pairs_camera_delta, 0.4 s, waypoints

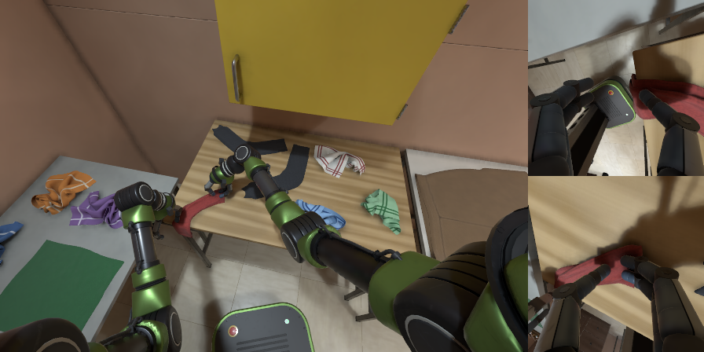R -189 70 923, -30 61 73, 93 0 38, 14, tips 0 -16 146, 12 15 146, -12 15 146. L -351 185 829, -13 73 67, 52 -53 67, 64, tips 0 42 145, 12 -38 146, -12 -39 146. Base. Head -9 54. Camera 1595, 0 -58 -81

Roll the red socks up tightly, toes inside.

R: position x=+2 y=-5 z=+6 rotation rx=+0.2 ry=-0.2 rz=-0.4 grip=+4 thumb thumb_x=+0 thumb_y=+0 thumb_z=+0 index index_x=+0 index_y=+5 index_z=+1 middle middle_x=+0 middle_y=+5 middle_z=+2 | L: position x=-1 y=+1 z=+0 rotation rx=-0.2 ry=-0.2 rz=+0.0 grip=-16 thumb thumb_x=+0 thumb_y=-6 thumb_z=+0 index index_x=+0 index_y=-1 index_z=+0 middle middle_x=+0 middle_y=+0 middle_z=+0 | base forward=+0 left=+0 turn_left=+0.0 | head pan=+0.0 tilt=-0.1
